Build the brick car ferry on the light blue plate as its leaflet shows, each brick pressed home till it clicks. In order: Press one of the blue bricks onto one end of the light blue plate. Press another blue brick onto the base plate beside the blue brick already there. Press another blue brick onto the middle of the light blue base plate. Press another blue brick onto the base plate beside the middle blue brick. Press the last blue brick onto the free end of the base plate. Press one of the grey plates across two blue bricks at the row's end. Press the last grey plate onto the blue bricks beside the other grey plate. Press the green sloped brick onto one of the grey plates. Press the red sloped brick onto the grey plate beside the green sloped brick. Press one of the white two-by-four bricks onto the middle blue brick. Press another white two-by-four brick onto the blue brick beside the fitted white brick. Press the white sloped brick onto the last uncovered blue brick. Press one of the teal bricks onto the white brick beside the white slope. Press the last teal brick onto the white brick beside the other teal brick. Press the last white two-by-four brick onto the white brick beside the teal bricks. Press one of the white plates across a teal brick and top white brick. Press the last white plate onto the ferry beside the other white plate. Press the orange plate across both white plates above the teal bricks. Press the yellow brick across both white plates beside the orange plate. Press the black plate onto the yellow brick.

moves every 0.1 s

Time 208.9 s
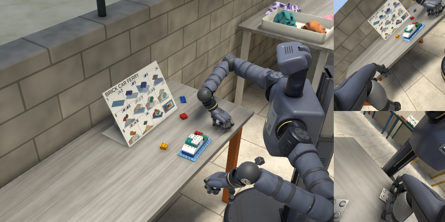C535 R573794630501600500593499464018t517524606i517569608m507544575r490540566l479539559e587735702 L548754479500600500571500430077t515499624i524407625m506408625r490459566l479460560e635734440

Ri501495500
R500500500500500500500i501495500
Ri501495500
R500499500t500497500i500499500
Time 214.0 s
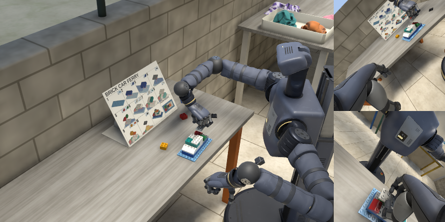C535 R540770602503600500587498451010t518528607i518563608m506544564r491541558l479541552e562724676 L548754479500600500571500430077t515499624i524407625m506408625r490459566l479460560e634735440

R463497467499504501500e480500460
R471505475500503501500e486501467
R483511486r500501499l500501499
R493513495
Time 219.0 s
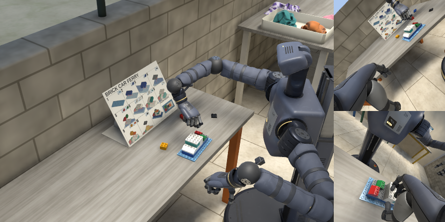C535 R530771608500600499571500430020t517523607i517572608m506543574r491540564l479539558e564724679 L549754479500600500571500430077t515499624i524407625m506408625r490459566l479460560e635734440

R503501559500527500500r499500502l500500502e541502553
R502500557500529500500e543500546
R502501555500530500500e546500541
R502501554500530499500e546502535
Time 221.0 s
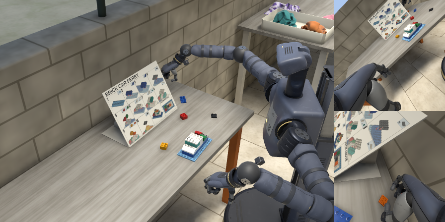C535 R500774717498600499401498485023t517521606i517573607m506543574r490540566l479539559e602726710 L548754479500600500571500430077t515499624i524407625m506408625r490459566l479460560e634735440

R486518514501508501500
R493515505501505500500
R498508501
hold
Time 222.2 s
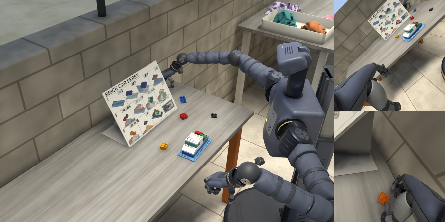C535 R495788722498600500400498497023t517521606i517573607m506543574r490540566l479539559e597731708 L548754479500600500571500430077t515499624i524407625m506408625r490459566l479460560e634735440

R500521500e498503498
R500513500e498505499
R500506500e501503499
hold
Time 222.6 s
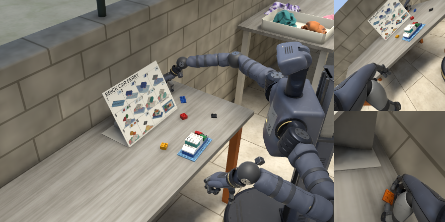C535 R495795722498600500400498497023t517521606i517573607m506543574r490540566l479539559e596732707 L548754479500600500571500430077t515499624i524407625m506408625r490459566l479460560e635734440

R500499500
hold
Rt500504500i500496500
Rt500505500i500495500
R500500500499501500500
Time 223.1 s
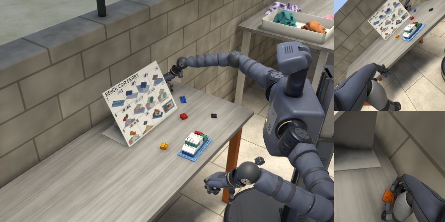C535 R495795722498600500400498497017t517524606i517569607m506543574r490540566l479539559e596732707 L548754479500600500571500430077t515499624i524407625m506408625r490459566l479460560e635734440

Ri501495500
R500500500500500500500i501495500
Rt500498500i500499500
Rt500501499i500498499m500500499r500500499l500500499
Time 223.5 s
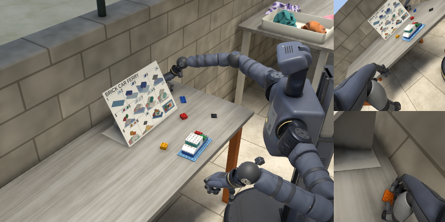C535 R495795722498600500400498497016t517524606i517567608m506543574r490540566l479539559e596732707 L548754479500600500571500430077t515499624i524407625m506408625r490459566l479460560e635734440

R500499500t500504499i500497498m500500497r500500497l501500497
R500496500i501496498
R501487499t501505499i501494498m500500497r500500497
R504478495t501505498i501493498m500500497r500500497l501500497
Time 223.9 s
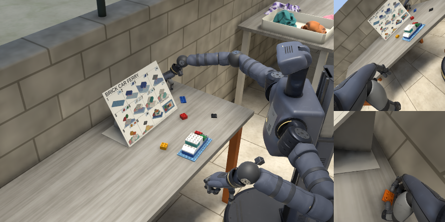C535 R495791721498600500400498497016t517525607i517567608m506544571r490540562l479539557e596731708 L548754479500600500571500430077t515499624i524407625m506408625r490459566l479460560e635734440

R514471483m500500497
R526469469m500500497r500500497
R535476459m500500497r500501497l500500498
R539487453
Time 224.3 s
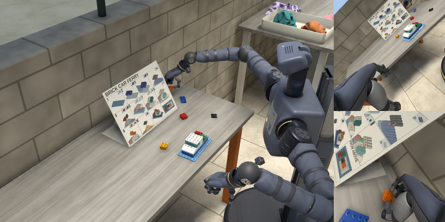C535 R507780707498600500400498497016t518525607i517567608m506544567r490540559l479539554e610726713 L549754479500600500571500430077t515499624i524407625m506408625r490459566l479460560e635734440

R540495450m500500497r500501498l500501498
R539498448
R535498446
R531498443500499499500t499505497m500501498r500501499l500501499
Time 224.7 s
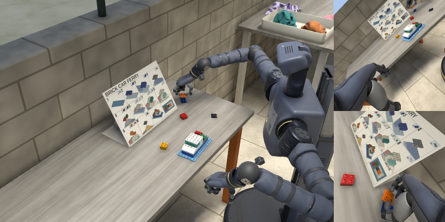C535 R523778683498600501400498497016t518525607i517567608m506544564r490541558l479540552e622727716 L549754479500600500571500430077t515499624i524407625m506408625r490459566l479460560e635734440

R526497440500495499500
R520496439499490499500e490495498 Le499500500
R513495438499485499500t499505498r500501499l500501499e479492496
R508493437499481500500e471492493
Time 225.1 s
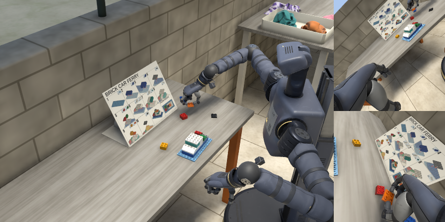C535 R531777660498600500401498484016t517525607i517567608m506545563r490541557l478541551e618725715 L549754479500600500571500430077t515499624i524407625m506408625r490459566l479460560e635734440

R503492437500479500500
R500491437500477499500r499501499
R499491437499476499500
R498492438499477500500e456488478
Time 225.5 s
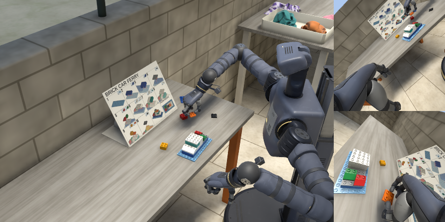C535 R531773628499600499415499447016t517525607i517567608m506545563r490543556l478542551e600721709 L548754479500600500571500430077t515499624i524407625m506408625r490459566l479460560e634734440

R497491438499477500500
R497491438499477500500
R498492438499480500500
R498494441500483500500e460492463
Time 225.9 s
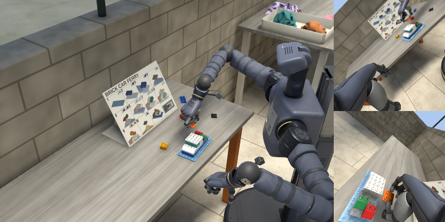C535 R530769600499600499437499423016t517525607i517567608m506545563r490543556l478542551e580717695 L548754479500600500571500430077t515499624i524407625m506408625r490459566l479460560e634735440

R499499449500486500500
R499506460499490501500
R499511478499495501500
R499513493499498500500
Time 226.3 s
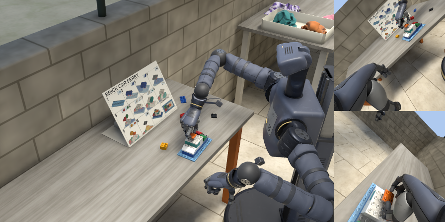C535 R529772586499600499447499415016t517525607i517567608m506545563r490543556l478542551e568717683 L548755479500600500571500430077t515499624i524407625m506408625r490459566l479460560e634735440

R500509499
hold
hold
hold
R502502501499502499500
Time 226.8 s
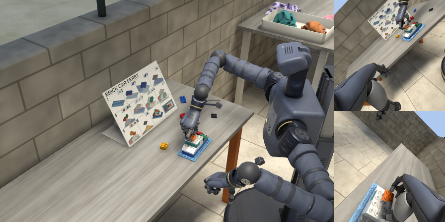C535 R529774585499600498447498415016t517525607i517567608m506545563r490543556l478542551e568719683 L548754479500600500571500430077t515499624i524407625m506408625r490459566l479460560e634735440

R503505502498503498500
R502505502
R500504501
R500504500
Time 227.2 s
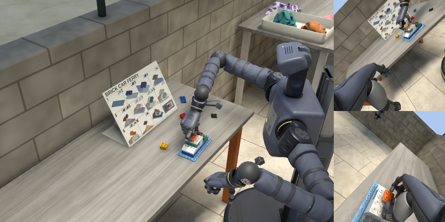C535 R530776586501600496445497416016t517525607i517567608m506545563r490543556l478542551e568720684 L548754479500600500571500430077t515499624i524407625m506408625r490459566l479460560e634735440

R500504500
R501503500
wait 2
R500500500t500502499i501496498
Rt500500501i500499500
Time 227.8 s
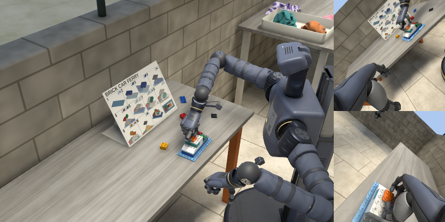C535 R530776586501600496445497416016t517525607i517567608m506545563r490543556l478542551e568721684 L548754479500600500571500430077t515499624i524407625m506408625r490459566l479460560e634735440

R500499500500500501500t500498500i500502500
Rt499497500i499503500
R500496500t499496500i499505500m500500501r500500501
R500493500t500498500m500499505r500499502l500499501
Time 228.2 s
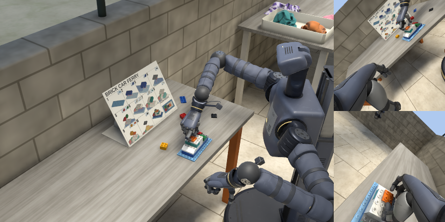C535 R530776586500600496445497416020t516523607i517570609m506545563r490543556l478542551e568720684 L548754479500600500571500430077t515499624i524407625m506408625r490459566l479460560e634735440

R500493500501500501500i500502499m500500506r500498506l501498505
R500494499502500501500m500500506r500499504l500498504
R500496499502500501500m500500506r500499507l501499506
Rm500499505
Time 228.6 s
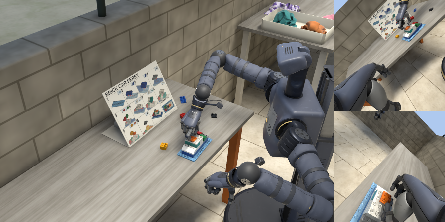C535 R529773586499600499445498416022t516522607i517572608m506544571r490541563l478539556e568719683 L548754479500600500571500430077t515499624i524407625m506408625r490459566l479460560e634735440

Rr500499505l501499504
Rm500500502r500500502l500500502
Rt501505499i501496500
Rt501512499i501488500
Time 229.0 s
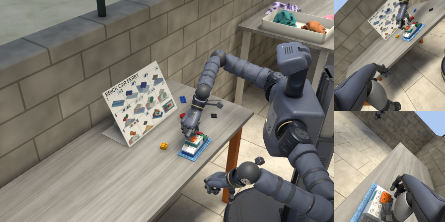C535 R529773586499600499445498416018t517524607i517570608m506544574r490540566l478539559e568718683 L548754479500600500571500430077t515499624i524407625m506408625r490459566l479460560e634735440

R500501500500500499500i501488500
R500504500i501489500
R500506500t500504500i500495500e499500498
R500507500t500503500i500497500
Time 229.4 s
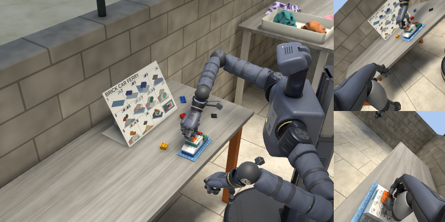C535 R529775586499600499445498416002t517534606i518558608m506544574r490540566l478539559e568719683 L548755479500600500571500430077t515499624i524407625m506408625r490459566l479460560e634735440

R500507500t500499500
R500509501t500497499i500496499m500500499r500500499l501500499
R500511501t500499499i501494498m500500497r500500497l501500497
R500512502t500500499
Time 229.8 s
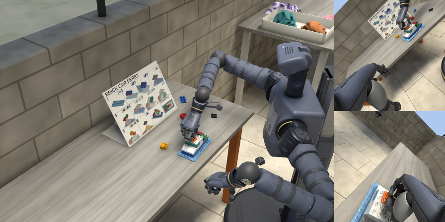C535 R529776585499600498445498416001t518534604i519555605m506544573r490540565l479539558e567720683 L549754479500600500571500430077t515499624i524407625m506408625r490459566l479460560e634735440

R501513503m500500497r500500497
R501512502t500501501m500500497r500500497l501500498
hold
Rm500500497r500500497l500501498
Rt500500501m500500497l500500498
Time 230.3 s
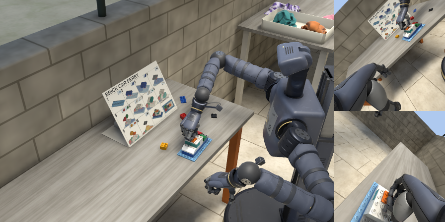C535 R529777585499600498445497416000t518536603i520552604m507544569r490540561l479540555e567720683 L549754479500600500571500430077t515499624i524407625m506408625r490459566l479460560e634735440

R502509502l500500498 L498500502t500493500i500505500m500505500
R502495504t499497503i499503503m500500501r500500501l501500500 L494502510500499500500t500486500i500513500m500512500
R503481509500499500500t499494503i498510504m500500505r500501503l500500502 L489504522i500513500m500512500
R507474525499498501500t499491504i498515503r500500504l500499505e520488523 L483506536500497500500t500495500i500502500m500502500
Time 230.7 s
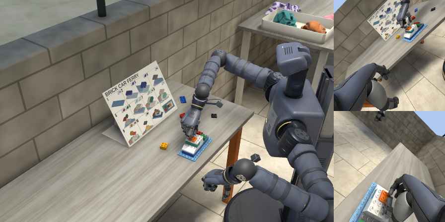C535 R530772588499600498446498416004t517532606i518558607m507544570r490540561l479540555e569719684 L545756486500600500572500431053t515487624i524419625m506419625r490459566l479460560e632734440

R515477543500497500500t499492502m500500502 L478509547500495500500t501481498i499508500m500508499r500500498l500500498
R519484554500496500500t500495500m500500502r500500502l500500504 L475510553500494500500t500497500i500503500m500502500r499500500l500501500
R520490558500495499500m500500503r500500502l500500502 L474511555500494500500t501482498i499512499m500511499r500500498l500500498
R520492559501494499500r500500502 L474511555500493500500t499507501i500499500m500500501r500500501l500500501
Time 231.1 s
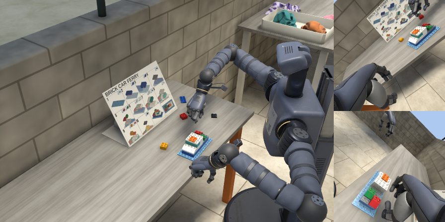C535 R538765612499600498451498413015t517526606i517567608m507543573r490540564l478539559e587718701 L534760509501600500578499437034t516475623i523426625m506425624r490460565l479461558e613727440

R520492560501494499500r500500502 L474511555500492501500i500498500l500500501
R521492560501494499500e555507526 L473510555500492501500m500496501e439488519
R521491560501493499500 L473510555500492501500e439488525
R521491560501493499500 L473511555500491501500e440487532
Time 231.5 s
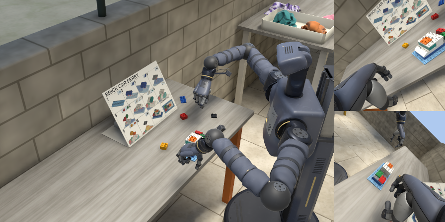C535 R548761638499600499460498408015t517526606i517567608m507544574r490540566l478539559e611722713 L523765534501600500585499447047t515484624i523422625m506422625r490460566l479461560e586722449

R520492560501493499500 L473511555500491501500
R520492560501493499500 L473510555500492501500
R520492560501494499500 L473511555500492500500
R520492559501495499500 L473511554500492500500
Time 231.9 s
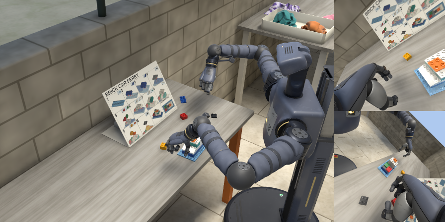C535 R557758665499600499468499405015t517526606i517567608m507544574r490540566l478539559e632727716 L511770558501600500591499458047t515484624i523422625m506422625r490460566l479461560e562719468

R520492557501495499500 L473510554500492501500e461501554
R517493551501496499500 L473511553500493501500e467500556
R514494542501497499500 L474511551500494501500e473502556
R510496529501498499500 L478509545500495501500
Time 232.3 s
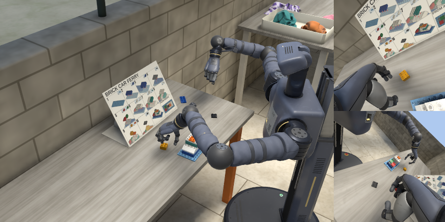C535 R565755685499600500473500404015t517526606i517567608m507544574r490540566l478539559e642728716 L501775582501600499594499467047t515484624i523422625m506422625r490460566l479461560e547720493

R506497518 L482507536501496501500
R503498509500499499500 L486504524
L491503515500499501500
L496502507
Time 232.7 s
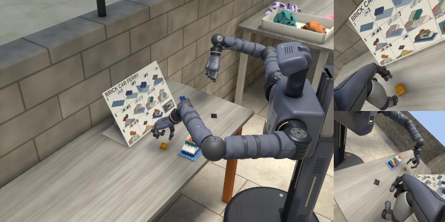C535 R566754689500600500474500403015t517526606i517567608m507544574r490540566l478539559e643729716 L496776591500600500595500469047t515484624i523422625m506422625r490460566l479461560e543722506

hold
hold
hold
hold
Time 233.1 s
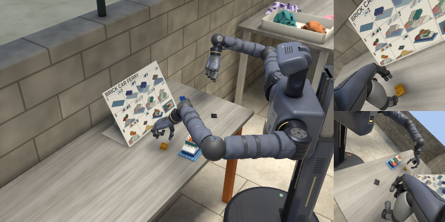C535 R566754688500600500474500403015t517526606i517567608m507544574r490540566l478539559e643729716 L496777592500600500595500469047t515484624i523422625m506422625r490460566l479461560e543722507

L500508500
L500516500501499500500
L500522500
L501525500e499511502
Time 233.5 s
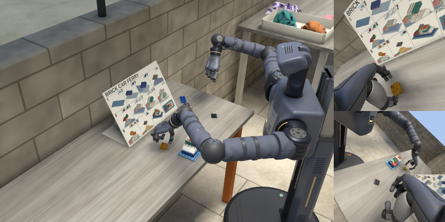C535 R566754688500600500474500403015t517526606i517567608m507544574r490540566l478539559e643729716 L496784592500600501595500470047t515484624i523422625m506422625r490460566l479461560e543726507

L501520500e499507503
L500513500
L500506500
hold
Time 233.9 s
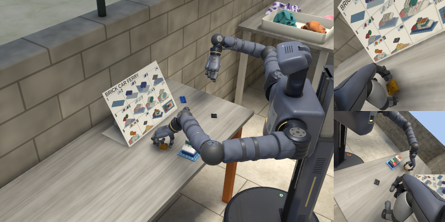C535 R566754688501600500474500403015t517526606i517567608m507544574r490540566l478539559e643728716 L496789592500600501595500470047t515484624i523422625m506422625r490460566l479461560e543728507

hold
Lt500491500i500508500m500508500
L500500499499500500500t500487500i500512500m500512500
Lt500488500i500512500m500512500
Lt500489500i500512500m500512500
